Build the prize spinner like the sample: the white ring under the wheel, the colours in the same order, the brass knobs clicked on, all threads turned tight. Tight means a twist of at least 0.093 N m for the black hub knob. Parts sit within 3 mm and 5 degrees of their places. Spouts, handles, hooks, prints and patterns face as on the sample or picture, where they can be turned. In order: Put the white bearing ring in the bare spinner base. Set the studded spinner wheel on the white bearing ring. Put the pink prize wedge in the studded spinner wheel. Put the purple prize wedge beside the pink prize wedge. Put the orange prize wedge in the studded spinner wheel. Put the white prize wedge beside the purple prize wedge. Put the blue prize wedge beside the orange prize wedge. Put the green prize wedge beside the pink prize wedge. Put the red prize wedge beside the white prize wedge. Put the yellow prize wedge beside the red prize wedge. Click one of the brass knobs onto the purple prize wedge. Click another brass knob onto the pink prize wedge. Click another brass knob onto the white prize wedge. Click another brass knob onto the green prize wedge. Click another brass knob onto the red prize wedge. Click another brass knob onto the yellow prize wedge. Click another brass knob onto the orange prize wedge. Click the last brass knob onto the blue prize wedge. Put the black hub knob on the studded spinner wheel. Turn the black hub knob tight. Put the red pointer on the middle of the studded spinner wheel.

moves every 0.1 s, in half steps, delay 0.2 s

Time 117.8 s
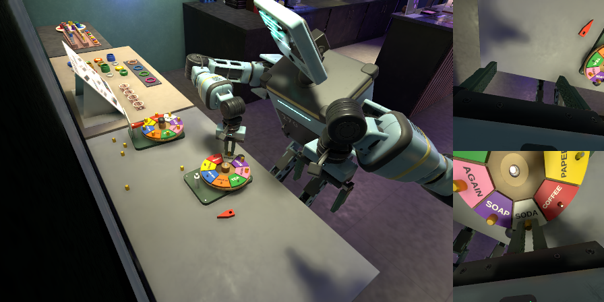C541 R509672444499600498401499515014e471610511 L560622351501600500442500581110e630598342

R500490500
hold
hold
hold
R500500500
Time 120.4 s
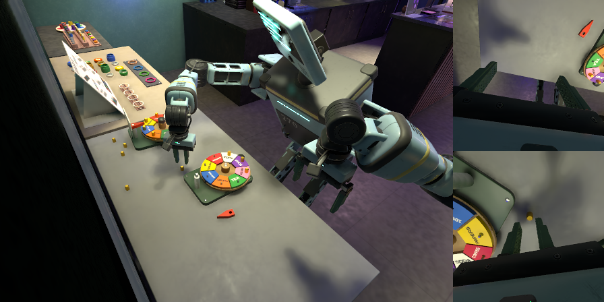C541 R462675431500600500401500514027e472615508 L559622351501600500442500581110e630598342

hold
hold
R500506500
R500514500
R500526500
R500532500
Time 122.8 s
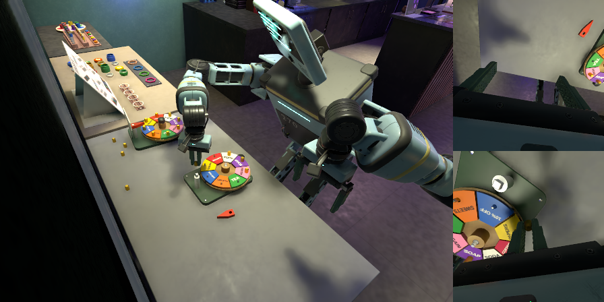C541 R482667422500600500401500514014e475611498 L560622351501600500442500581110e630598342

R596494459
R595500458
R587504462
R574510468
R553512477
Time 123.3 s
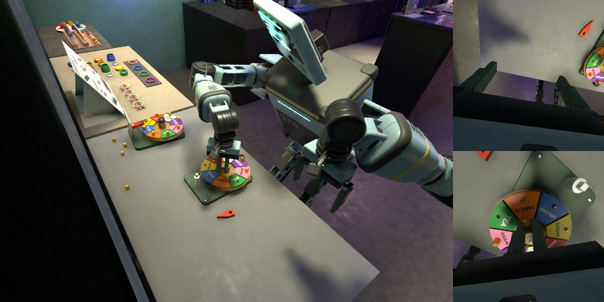C541 R508666411500600500401500514014e482608482 L560622351501600500442500581110e630598342

R531512486
R512508496
hold
R500500500
hold
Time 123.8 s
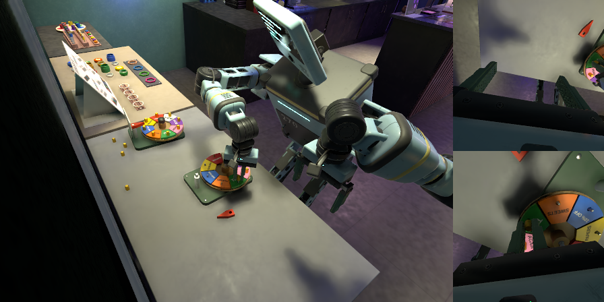C541 R518668406500600499401500514014e486609477 L560622351501600500442500581110e630598342

hold
R500504500
R500510500
R500514500
R500514500
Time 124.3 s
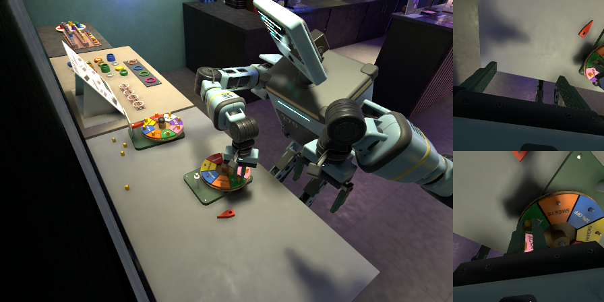C541 R518669406500600499401500514014e486610477 L560622351501600500442500581110e630598342

R500516500
R500520500
R500520500
R500524500
R500530500
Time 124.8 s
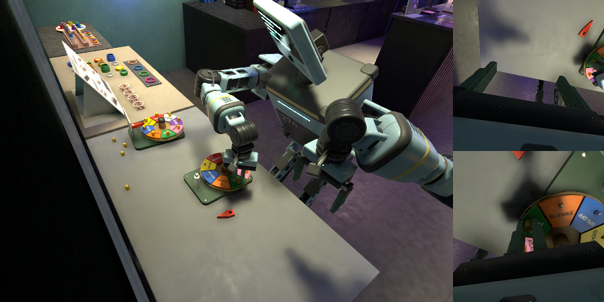C541 R518672407500600500401500514014e486612477 L560622351501600500442500581110e630598342

R500534500
R500536500
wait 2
R500524500
R500512500
R500500500
R500490500
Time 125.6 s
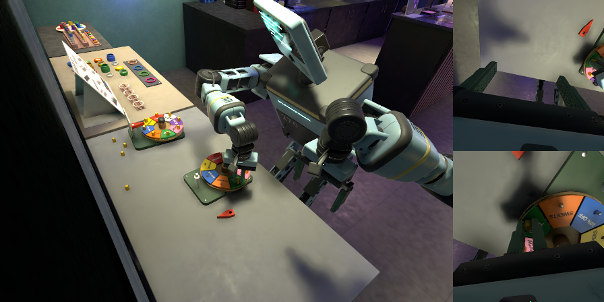C541 R518672407499600500401500514014e486612477 L560622351501600500442500581110e630598342

R500488500
R500490500
hold
hold
R500502500
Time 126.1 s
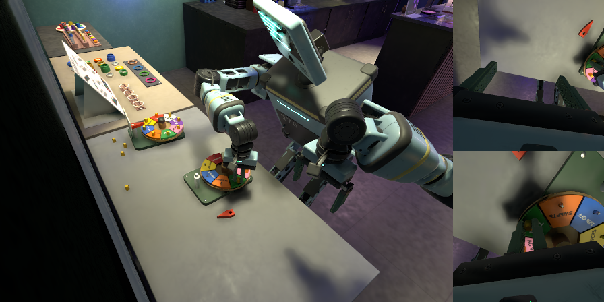C541 R518671406500600499401501514014e485611477 L560622351501600500442500581110e630598342

R500504500502500501510
R500504500
hold
hold
R500500500
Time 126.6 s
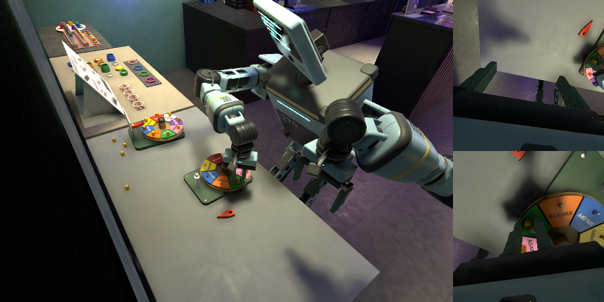C541 R518671406500600499401500514024e485612477 L560622351501600500442500581110e630598342

R500494500
R500486500
R500474500
R500468500
R500472500
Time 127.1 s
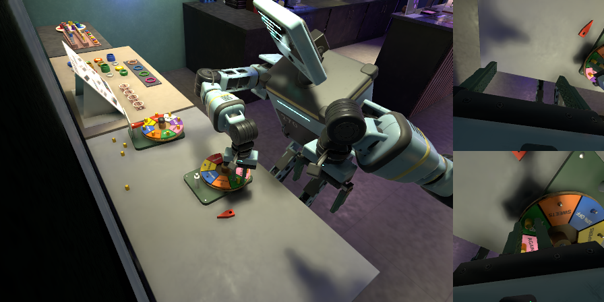C541 R518669406500600499401500514024e486610477 L560622351501600500442500581110e630598342

R500482500e500486504
R500490500e501488503
hold
hold
hold
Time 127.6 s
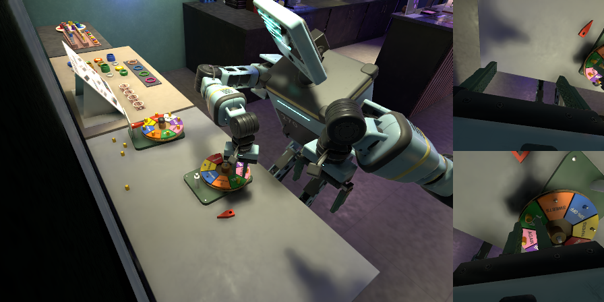C541 R518664406500600499401500514024e486607477 L560623351501600501442500581110e630598342

B500499501
B501496507
B502489519
B504481532
B505474543
B506471550
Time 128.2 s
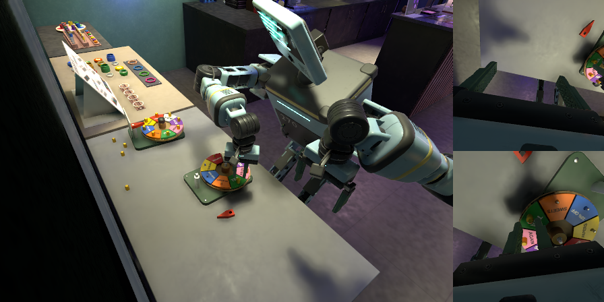C541 R519664405500600500401500510024e483607474 L563623351501600501439500579110e634598347

B507469554
B507468554
B506470550
B506475543
B504481533
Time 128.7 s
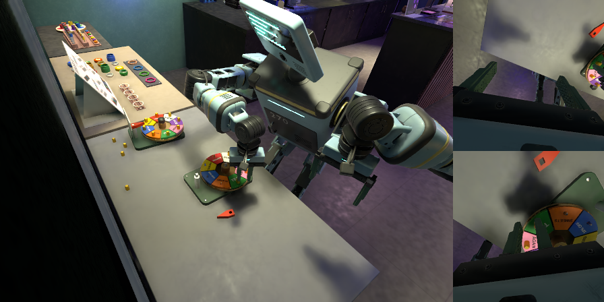C541 R523664401500600500400500491024e475607461 L576622357501600501425500566110e647598366

B502488521
hold
hold
hold
hold
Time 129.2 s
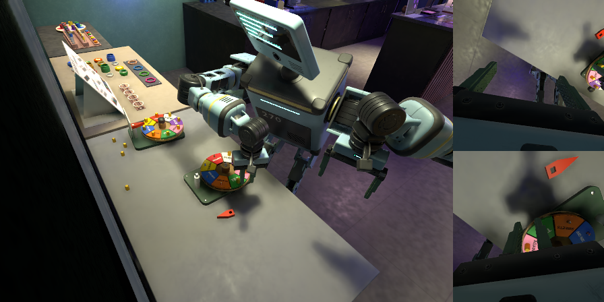C541 R525664399500600500402500483024e472607457 L581622360501600501420500559110e651598373

hold
hold
hold
R500498500
R494490500
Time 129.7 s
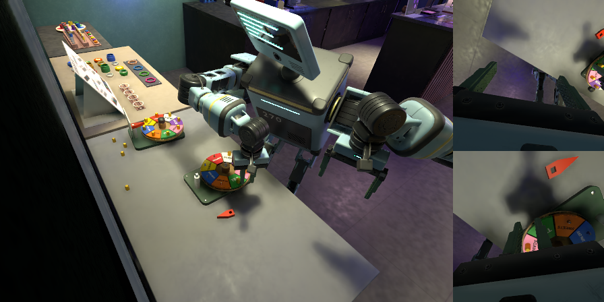C541 R525664399500600500402500483024e473607457 L581622359501600501420500560110e651598373

R482480502500500500503
R455478507
R427482513500498500500
R405488516500496500500
R394492516500496500500
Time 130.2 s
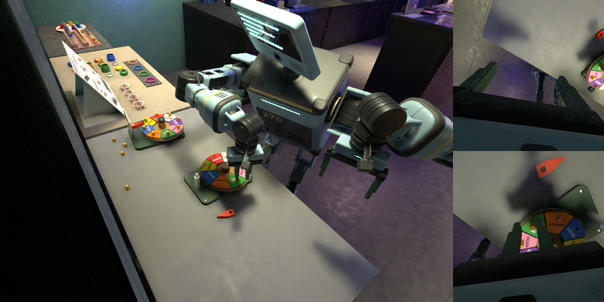C541 R516660401500600500402500482027e467606461 L582622359501600501420500560110e651598373

R393494518500496500500
R393494518
R392494520500496500500
R393494524
R394494531500496500500e464500555
